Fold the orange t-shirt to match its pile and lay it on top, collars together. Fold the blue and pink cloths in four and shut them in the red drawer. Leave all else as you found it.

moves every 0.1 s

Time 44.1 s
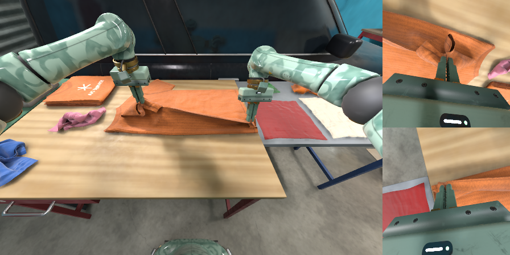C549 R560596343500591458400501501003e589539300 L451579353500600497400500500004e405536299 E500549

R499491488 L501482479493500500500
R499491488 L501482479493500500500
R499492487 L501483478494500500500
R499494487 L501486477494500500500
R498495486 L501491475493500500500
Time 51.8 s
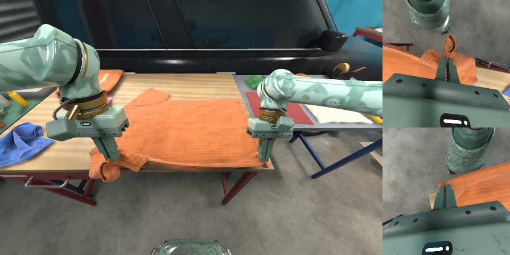C549 R556594299500586448400500500003e613535284 L450575292499596473400500500004e382526282 E500549

R500499509498500500500 L499497523
R500500509498500500500 L499498523
R500500509498500500500 L499500523
R500501509497500500500 L499502523
R500502509 L499505522500500500500e508508509
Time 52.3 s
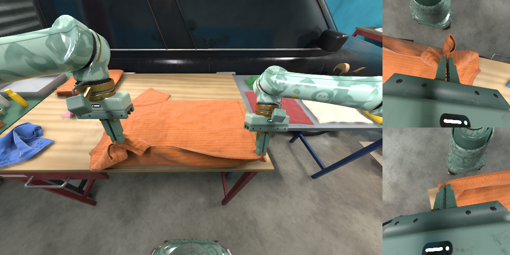C549 R556595304500583444400500501003e610535287 L450575304500596473400500500004e386527285 E500549

R500503509498500500500 L499508522499500500500
R500504509 L499511521498500500500
R500505508499500500500 L499512521498500500500
R500505508 L499513520498500500500
R501505507499500500500 L499514519498500500500
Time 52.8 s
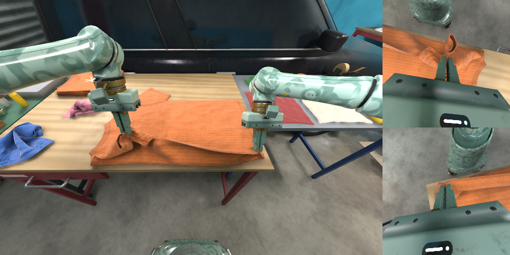C549 R556597309500582442400500501003e606536290 L450581315500595470400500500004e390531290 E500549

R500506506 L499515517496500500500
R500506505499500501500 L499517515493500500500
R500506505 L499518514492500500500
R500507504499500500500 L499519513493500500500
R499507504 L499519512493500500500
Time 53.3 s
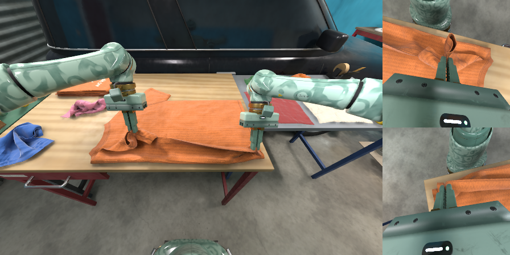C549 R556601312499580440400500501003e604539292 L449590324500591458400500500004e398537295 E500549

R499507503 L499519511492500500500
R500507503499500500500 L500518509493500500500
R501507503 L500518507494500500500
R500507502 L500517506495500500500
R500507502 L499517505495500500500
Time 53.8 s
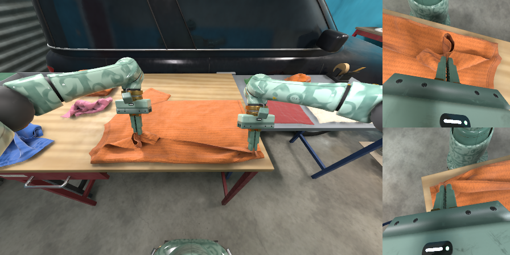C549 R556605314500579439400500501003e601541293 L449600329500585447400500500004e406543300 E500549

R500507502499500500500 L500517505495500500500
R500506501 L499516505495500500500e515518505
R500504500 L500510504
R500501500 L500504501
hold
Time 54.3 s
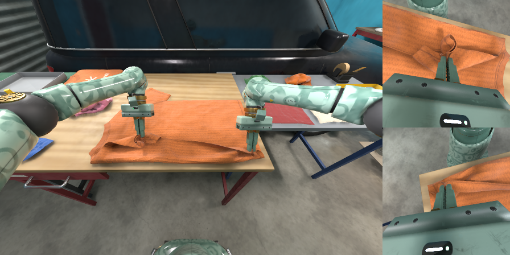C549 R556607314500579438400500501003e600543294 L449606331500581441400500500004e412548302 E500549

hold
hold
hold
R501499498 L501489498502500500500e494497498
R503498496 L502479496504500500500e489491497
R504498496 L502475495506500500500
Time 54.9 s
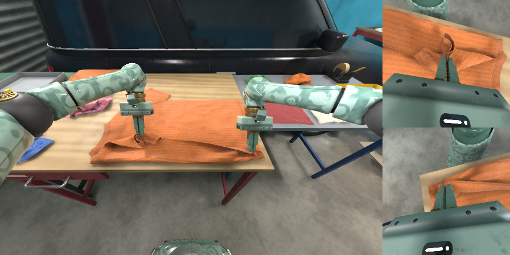C549 R557607314500579438400500501003e601543294 L449602330500583444400500500004e410547301 E500549

R504498496 L501476495506500500500
R503498496 L500479497504500500500e491481497
R503498497 L500484499503500500500e496480499
R502498498 L500491500e499485500
L500497501
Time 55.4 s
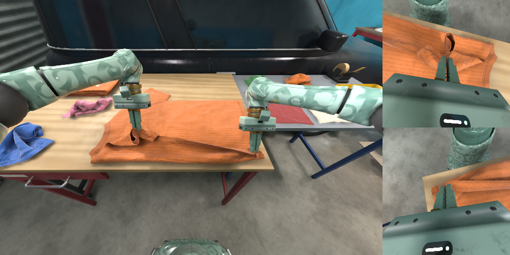C549 R558606313500579438400500501003e603542293 L450593329500587450400500500004e405538299 E500549

L500500501e501504501
Le501502500
hold
hold
hold
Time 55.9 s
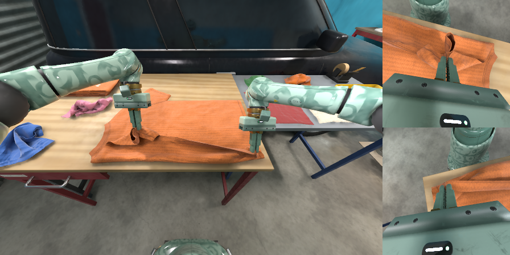C549 R558606313500579438400500501003e603542293 L450593330500587450400500500004e406539300 E500549

R500500500500500500533 L500500500500500500532
R500499501 L499499502
R500497504501500500500 L499497506502500500500e504490502
R500489511506500500500 L500490512506500500500
R500480518512499500500 L501483518511500500500
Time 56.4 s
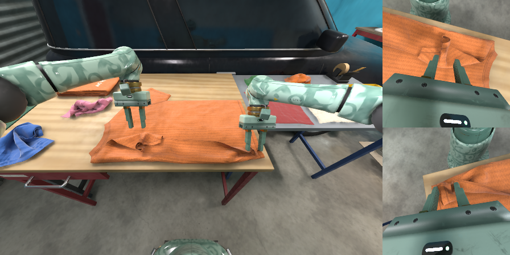C549 R558605315500581441400500501036e603541293 L449592332500588453400500500036e407535300 E500549

R500472524516499500500 L500478523514500500500
R499468530517500500500 L499477527515500500500
R499467536517500501500 L500477532515500500500
R500470536515500500500 L500481531513500501500
R500481523509500500500 L500488519508500501500
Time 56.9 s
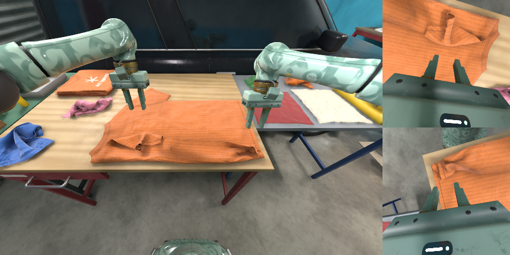C549 R558589331500594466400500500036e603532292 L450581347500597476400500501036e409530300 E500549

hold
L500499500501500500500
hold
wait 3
L500500498
hold
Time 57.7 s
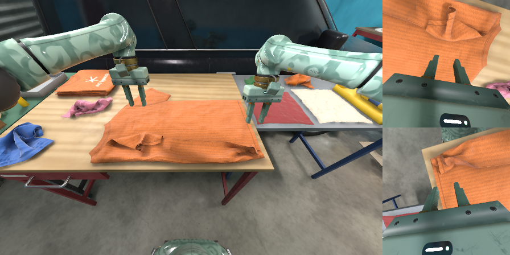C549 R558588333500595469400500500036e602531293 L450580349500598479400500501036e409530300 E500549

hold
R500500498501499500497 L500499499500501500497
R500500495502493501500 L499501494501507499497
R500501491503487502497 L499504488502513498500
R500502489503484503500 L498505484502517498500
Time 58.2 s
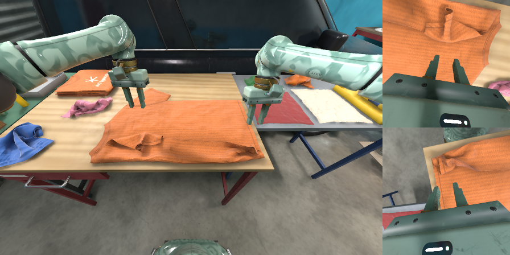C549 R558588332501596471400499491032e604532291 L449581346499598480401501510033e406531299 E500549

R499502490503483503500 L498505484502517498497
R499502490503482503500 L498505485502517498500
R499502490503482503496e508510495 L498505485502517498500
R500502489503483502500 L498505485502517499500
R500503489503483502500 L499506485502517498496
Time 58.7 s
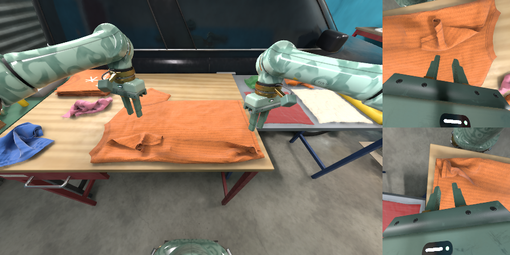C549 R558589326505597478409495460028e608536289 L448584339497599485409503540030e399535296 E500549

R499502490503483503500 L499506485502518498500
R499502490503483503496 L498506484502517498500
R500502490503483503500 L498505485502517499500
R500502490503483503500 L498505485502517499496
R500502489503483503500 L498505485502517498500
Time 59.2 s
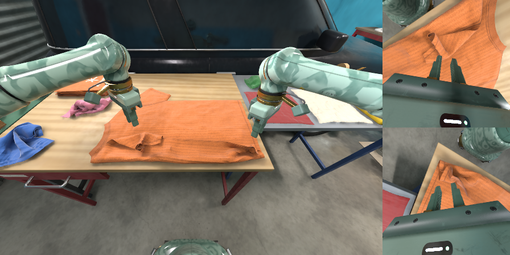C549 R558591322506599485424494436024e612540285 L448587332496599490424503565022e392539292 E500549

R499502489503483503496 L499505485502517498500
R499502490503483502500 L498505485502517498500
R499502490503483502500 L498506485502517498496
R500503490503483503500 L498506485502517498500e491513491
R500502490503483503496 L499506485502517499500e491513491
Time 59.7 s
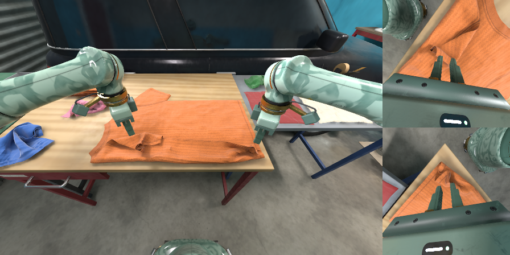C549 R557592316504600493450496413020e616543281 L446590323497600495451503587018e387545287 E500549

R500502490503483503500 L499506485502517499500
R499503489503483503500 L498506485502517499496
R499504489503483503500 L498506485502517498500
R500506490503484502500 L499508486502517498500
R500511490502486501500 L499512487501515499500
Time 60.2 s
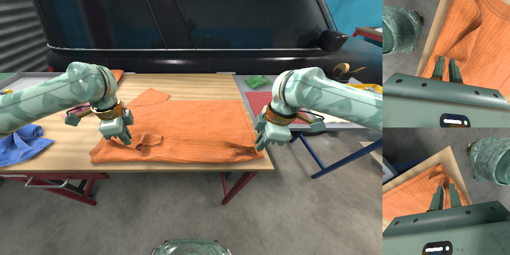C549 R557594311501600499480500402016e620548277 L446594316500600500480500598014e382550282 E500549

R500514490501487501497e503515493 L499516488500513500500
R500517489500488500497 L500518489500512500500
R500518490500489500500 L501518491500511500500
R500512493500493500500 L500512494500507500500
hold
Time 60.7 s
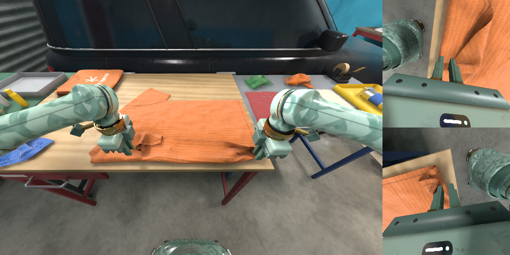C549 R557602306500600500499500400013e621554273 L445602311500600500500500600014e381556279 E500549

hold
hold
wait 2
R503503495 L505508498
R505507490 L510516497
R505510490 L508519497
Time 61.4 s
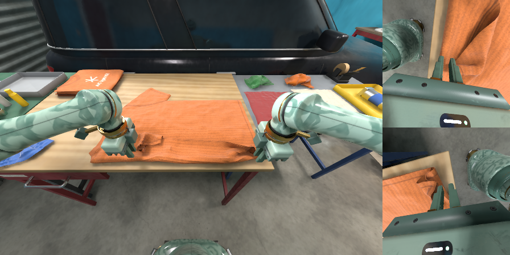C549 R558604304500600500499500400013e623555271 L447606310500600500500500600014e382558279 E500549

R504512495 L503518499
R501511498 L500515500
R500509500 L500511500
R501505505 L500505502
R501501510 L500501504500500500510
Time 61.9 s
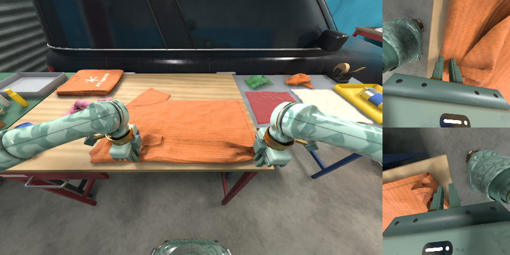C549 R559609304500600500499500400013e623557270 L448612311500600500500500600014e383563279 E500549

R501500513 L500501506
R501500514 L500501506500500500510
R502500513 L500500506e503504501
R502500513 L500500505500500500510
R502501513 L500500505
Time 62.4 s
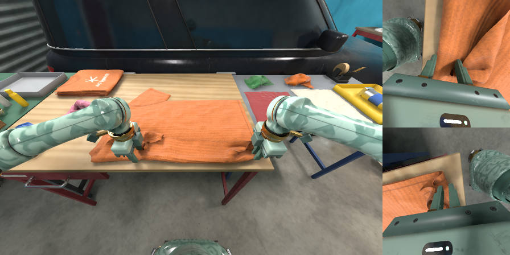C549 R560609311500600500499500400013e621558272 L448613314500600500500500600044e384564280 E500549

R501502513 L500500506500500500510
R501503513 L500499506
R501503513 L500499506500500500510
R502502513 L500500506
R502502513 L500500506500500500510
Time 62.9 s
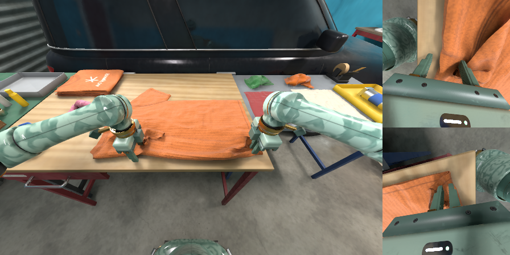C549 R561611318500600500499500400013e619559275 L448613317500600500500500600064e385564281 E500549

R501502514 L500500506
R501501514 L499500506501500500510
R502500514 L499500506
R502500513 L500500505500500500511
R502500513 L500499505
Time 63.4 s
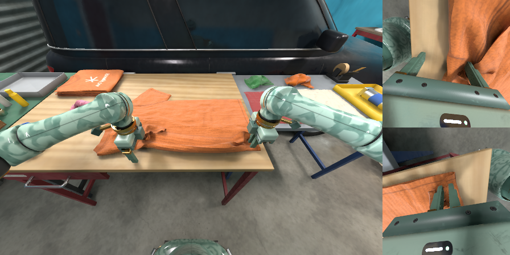C549 R561611325500600500499500400013e616560278 L448613320500600500500500600094e387564282 E500549

R502500513 L500500506500500500510
R501500513 L500500505
R501501513 L500500503500500500506
R502501513 L500500502
R502500512
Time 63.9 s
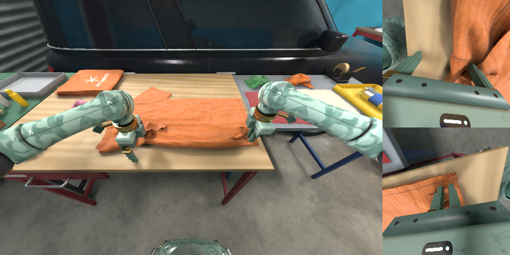C549 R562612332500600500499500400013e613560280 L448613322500600500500500600110e387564283 E500549

R501500508
hold
hold
hold
hold
hold
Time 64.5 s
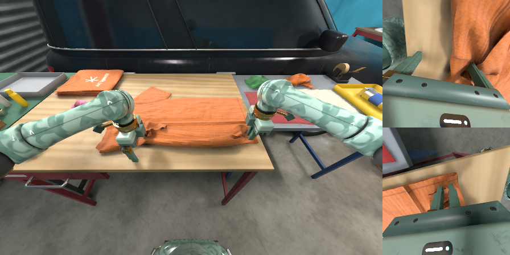C549 R563612334500600500499500400013e612560281 L448613322500600500500500600110e387564283 E500549

R500489497 L500487497500500500490
R500479494500500500507 L499475495500500500480
R502474493 L496471494
R504475494500500500510 L494474493500500500490
R504476495 L492476494
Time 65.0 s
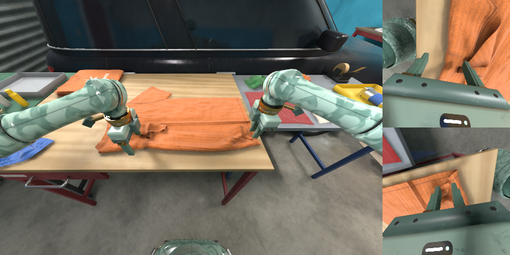C549 R563602332500600500499500400025e615555281 L447602320500600501500499600080e385557283 E500549

R505476494500500500505 L491476494499500500493
R505476494 L491476495
R504476494500500500505 L492476497500500500494
R504476494 L492476498
R504476493499500500505 L493476498500500500493
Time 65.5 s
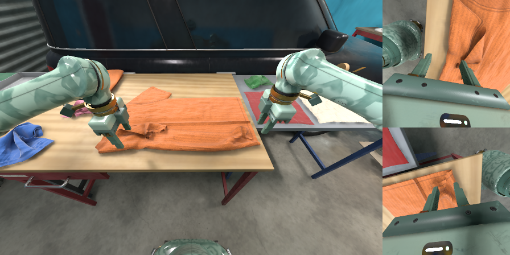C549 R566590329500600501499501400035e618547279 L442590318500600500500500600067e381548281 E500549

R504476493 L493476497
R504478494 L493477497
R502486496 L495486498
L498495499
R500499500
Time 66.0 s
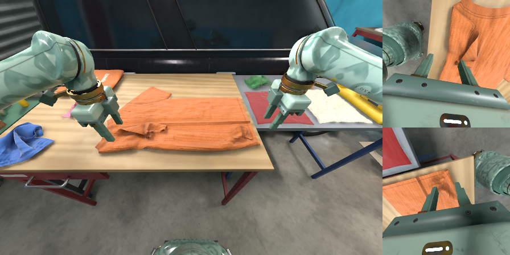C549 R567581327500600500499500400040e619542278 L440581317500600500500500600060e379543280 E500549

hold
L500500500500499500500
R498502502 L502502501502494498500
R497505505 L505504502504488497500e499508498
R497506506 L506505502506484496500
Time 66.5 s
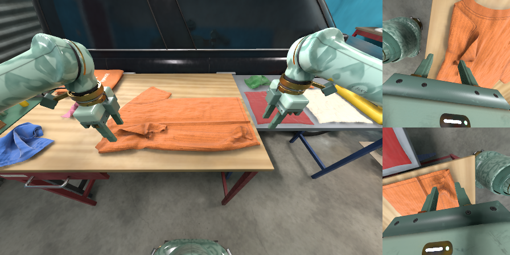C549 R566582328500600500499500400040e618542279 L440582318502600503492497600060e379544279 E500549

R497505505500500500503 L507505502506484495497
R497505505e495508505 L506504502506484495500
R496506506 L506504502506484496500
R497506506 L506505502505484496500
R497505506 L507505502505485496500
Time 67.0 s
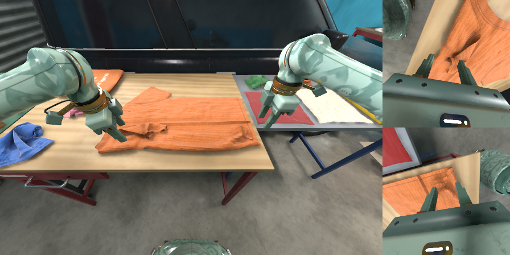C549 R565585331500600499499499400043e616545281 L444585319507599515462489592057e378547277 E500549

R497505506 L506505502506485496500
R496505506 L506505502506484495497
R497505505 L506505502506484495500
R497505505501500500503 L506505502506484496500
R497506505 L507505502506485496500
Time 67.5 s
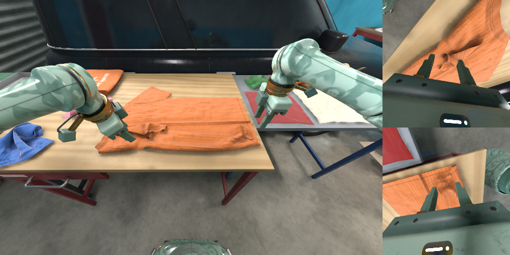C549 R563588334500600500499500400044e613547284 L447588321509596527437484576054e377549276 E500549

R497506506 L507504503505485496500
R497505506 L506505502505485496500
R496505506 L506505502506484495500
R496505506 L506505502506484495497
R497505506 L506504502506484496500
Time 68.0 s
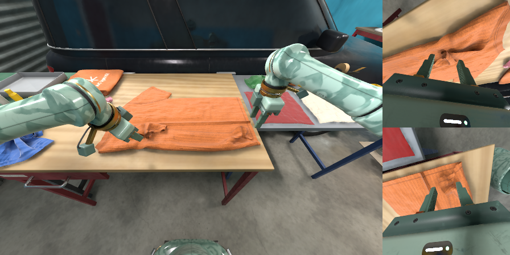C549 R561591338500600500499500400046e611550286 L450590322507592539417484553051e379551278 E500549

R497505505 L507505502506485496500
R497506505500500500503 L506505503506484496500
R497506505 L506506503505484496500
R497508505 L505507503506485495500
R497510505 L504509505507487494500
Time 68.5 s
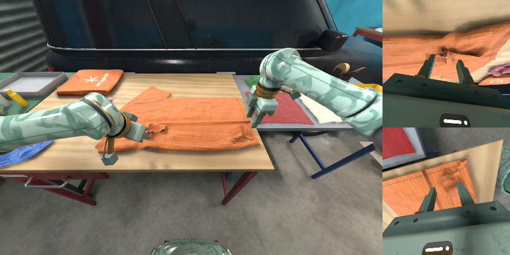C549 R560595341500600500499500400049e608552288 L454594324501587549404487526051e382554281 E500549

R497512504 L503512506507489494500
R498513503 L503514507508490494500
R498515502 L503515508508491493500
R498515502 L502514509508491493500
R498515502 L501514509508491494500
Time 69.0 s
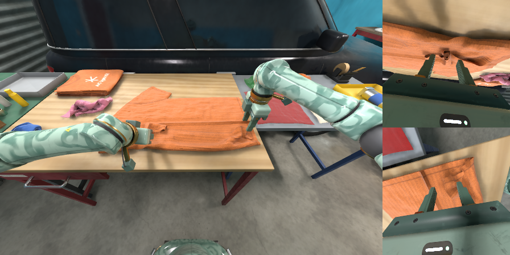C549 R559602343500600500499500400049e606556288 L455601328501580561400496506051e384562280 E500549

R499515502 L501514509505494496500
R500515501 L501513509
R500514500 L500512509
R500513499 L500511508
R500508499 L500507505
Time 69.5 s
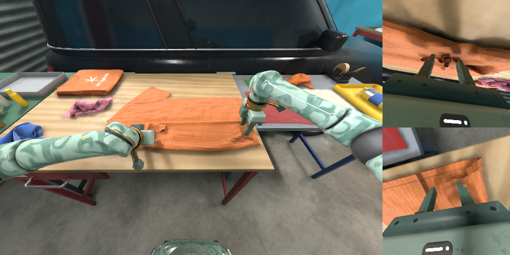C549 R558610343500600500499500400049e605561288 L456608333500577564400500500051e385566279 E500549

hold
R500500500
hold
R500500499500500500493 L500499500500500500493
R501501498
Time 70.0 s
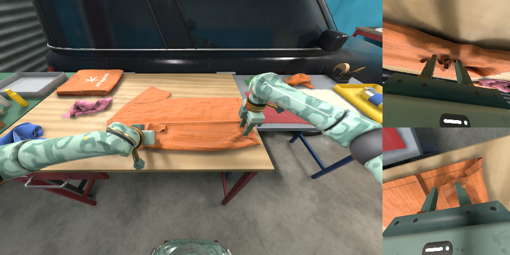C549 R558611343500600500499500400042e605561287 L456609334500577564400500500044e385567279 E500549

R502502498500500500496 L500499500500500500494
R502501498
R501500498501500500493 L500499500501500500493
R500500497 L500499501
R500500497500500500493 L500500500500500500493
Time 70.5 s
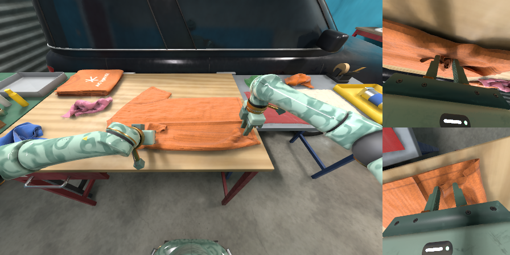C549 R559612342500600500499500400024e606562287 L455609334500576564400500500024e385567279 E500549

hold
R500500498500500500492 L500500500500500500492
R500500497
R500500497500500500494 L500499500500500500494
R500500498
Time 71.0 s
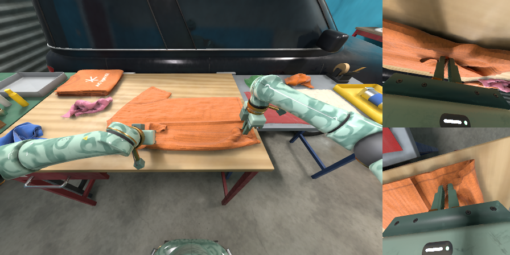C549 R559612341500600500499500400010e606562286 L455609334500577564400500500010e385567279 E500549

R500500498
R500500498500500500495 L500500499500500500495
R500500499500500500495 L500500499500500500495
hold
hold
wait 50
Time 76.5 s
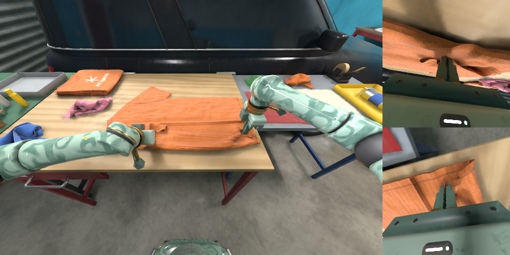C549 R559612341500600500499500400003e606562286 L455609334500577564400500500004e385567279 E500549

R501494498 L499492499497500500500
R502488497 L498484499494500500500
R503484497 L497480498493500500500
R504485497 L496481498493500500500
R504485495 L495481497492500500500
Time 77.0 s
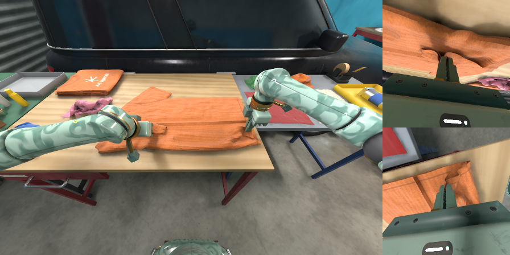C549 R560606340500600500499500400003e608558286 L454601333500583556400500501004e385561281 E500549

R504486494 L495481497491500500500
R504486494 L495482497490500500500
R504487493 L495482497490500500500
R504487493 L495482497490500500500
R504487493 L494482497491499500500
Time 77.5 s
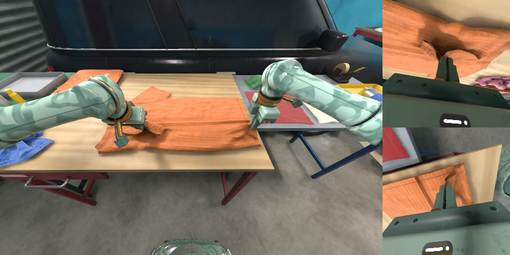C549 R562599336500600500499500400003e612554284 L451591332500592540400500501004e384553283 E500549

R504487493 L494482496491499500500
R504488493 L495483496491500500500
R503492496 L497489498494500500500
R501497498
L500499500
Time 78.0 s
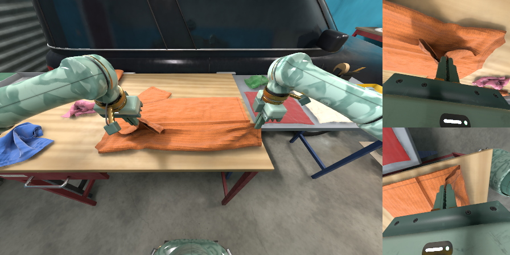C549 R564595334500600500499500400003e614551283 L450586331500595531400500500004e384547284 E500549

hold
L500499499
L500500499
hold
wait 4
R501497495 L499492494497500500500
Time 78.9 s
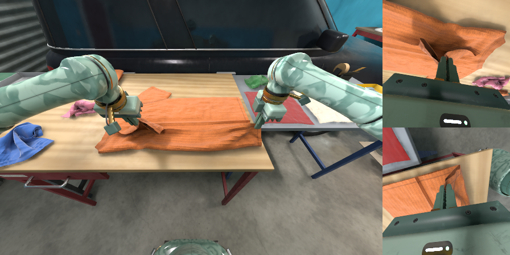C549 R564595334500600500499500400003e614551283 L450586331500595530400500500004e384547284 E500549

R501496491 L498484489494500500500
R501495489 L497479486492500500500
R501495489 L497480486492500500500
R502495489 L497480486492500500500
R501495489 L497481486492500500500
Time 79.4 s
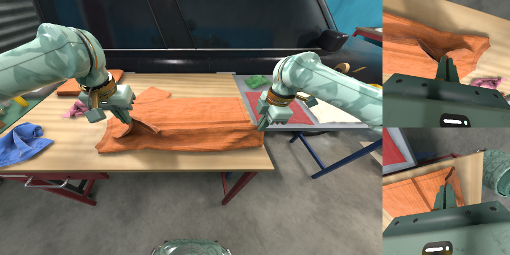C549 R564592329500600500499500400003e617549280 L448576324500599517400500500004e384538284 E500549

R501495488 L498482485492500500500
R501496488 L498485483492500500500
R501498487 L498489481492500500500
R501499486 L498493479492500500500
R500500486 L499496478492500500500
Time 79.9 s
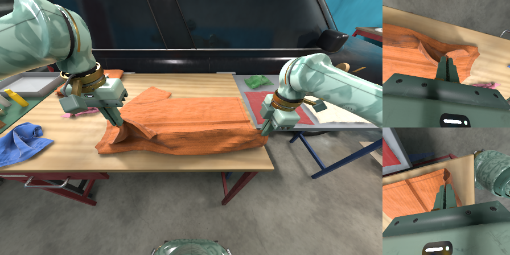C549 R565591322500600500499500400003e620548277 L447570315500600503400500500004e383531283 E500549

R500501485 L499498477492500500500
R500501484 L499500476492500500500
R500501484 L499500475492500500500
R500501485 L499501476492500500500
R500502485 L499502477492500500500
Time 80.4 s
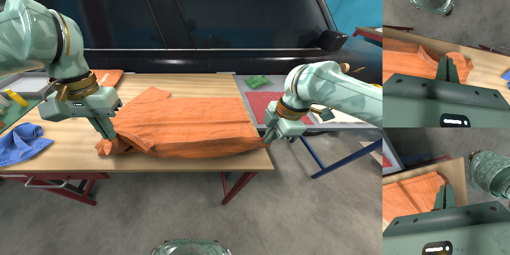C549 R564592315500600500499500400003e623548273 L446570302500599489400500501004e381528280 E500549

R500503486 L500505477492500500500e498504498
R500504486e504505493 L500507477493500500500
R500505486 L500510478494500500500
R500505486 L500511479494500500500
R500505486 L500511479494500500500
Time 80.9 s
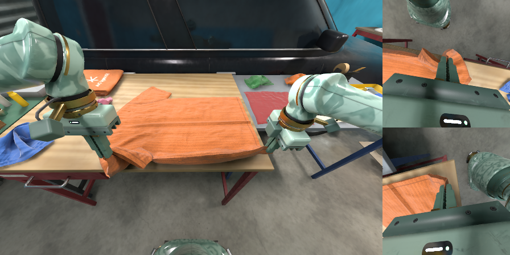C549 R564595307500600500499500400003e625549269 L446575291500597478400500501004e379531278 E500549

R500505486 L500511479494500500500
R500506485 L500512478494500500500
R500506484499500500500 L500512478493500500500
R500505482497500500500 L500511478493500500500
R500504480495500500500 L500511477493500500500
